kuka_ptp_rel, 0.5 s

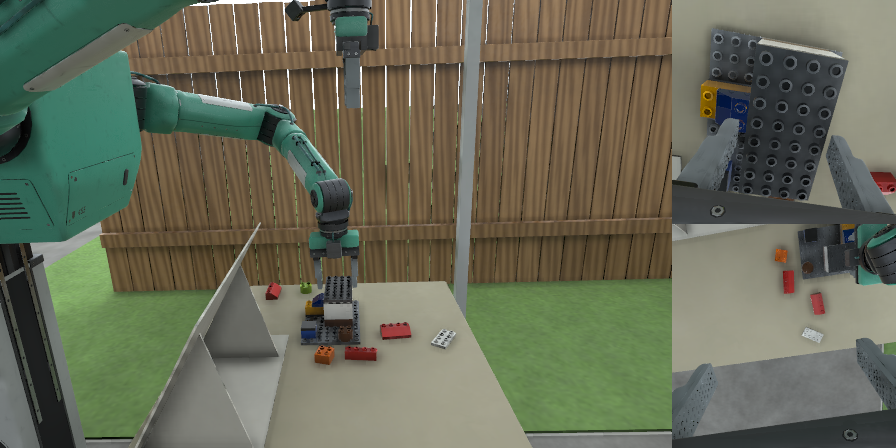R joints 113 15 -91 84 -68 97 -110, 578 7 504, 0 0 -100, 0 100 0, 110. L joints 77 41 -105 103 72 -69 -25, 541 188 88, 3 0 -100, 100 -4 3, 70. Torso joints 707. Base. Camera 548 -773 521, -1 96 -29, 100 -1 -4

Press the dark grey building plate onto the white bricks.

L: PTP_REL {A1 0.24, A2 -0.31, A3 0.53, A4 -1.04, A5 2.24, A6 -1.04, A7 -1.52}
L: GRIP(0.0)
